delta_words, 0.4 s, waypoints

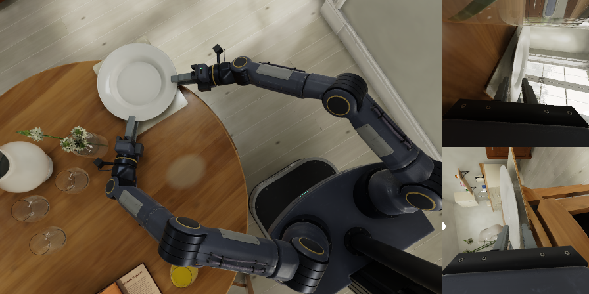R -158 984 319, -96 28 -4, 28 96 1, 26. L -298 982 179, 6 27 96, 1 -96 27, 26. Camera 1774, -1 100 10, 100 1 0

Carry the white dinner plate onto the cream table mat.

R right 53 up 36 away 2 open 16 L right 27 up 35 near 55 tipaway 0 open 16
